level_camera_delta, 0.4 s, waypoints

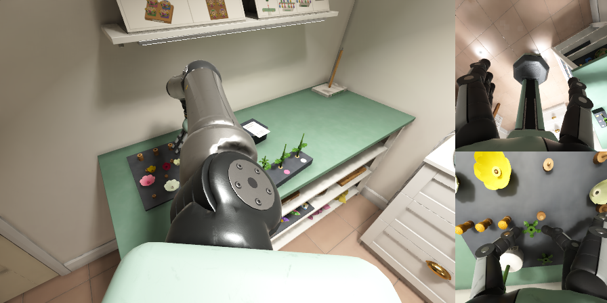R -145 606 746, 4 100 -9, -88 0 -48, 35, tips 0 -27 145, 23 101 131, 0 25 147, -23 102 130. L -432 311 -90, 0 100 0, 7 0 100, 126, tips 0 76 145, 23 -74 147, 0 -74 147, -23 -74 147. Base. Head -86 41. Camera 645, 0 65 76, 100 0 0

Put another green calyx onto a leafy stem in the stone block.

R500513500499499500501t500500500i500502498m500501500r500500500 L500500500 B500500500
